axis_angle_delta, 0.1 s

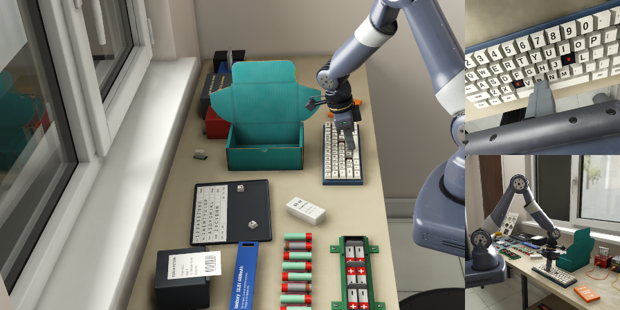R 415 -118 43, -20 -9 -98, 39 -92 0, 0. Base. Camera -133 1373 1057, 45 -71 -54, -87 -48 -9

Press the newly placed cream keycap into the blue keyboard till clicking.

position: -0.1 0.0 -0.6; rotation: 0.00 -1.00 0.02 0.1; gripper: 0.0
base: 0.0 0.0 0.0
